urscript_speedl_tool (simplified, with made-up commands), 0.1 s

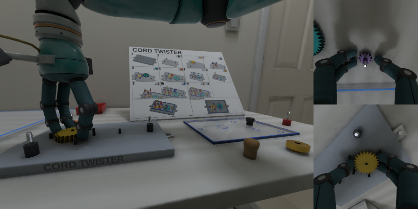R -157 77 199, -1 100 1, -89 -1 45, 44, tips 0 -31 145, 12 31 147, -12 31 147. L -688 92 216, -1 100 0, -10 0 100, 34, tips 0 26 145, 12 -25 147, -12 -25 146. Base. Head -11 9. Camera 108, 0 16 99, 100 0 0

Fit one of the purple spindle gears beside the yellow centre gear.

right: speedl(in_tool([0.001, 0.000, -0.010, 0.00, 0.00, 0.00]), a=5)
right: rq_move(194)
right: set_thumb([0.000, -0.060, 0.010])
right: set_index([0.000, 0.030, 0.010])
right: set_middle([0.000, 0.030, 0.010])
left: speedl(in_tool([0.000, 0.000, -0.010, 0.00, 0.00, 0.00]), a=5)
left: rq_move(205)
left: set_thumb([0.000, 0.000, 0.000])
left: set_index([0.000, 0.000, 0.000])
left: set_middle([0.000, 0.000, 0.000])
set_base([0.000, 0.000, 0.00])
set_head([0.00, 0.00])
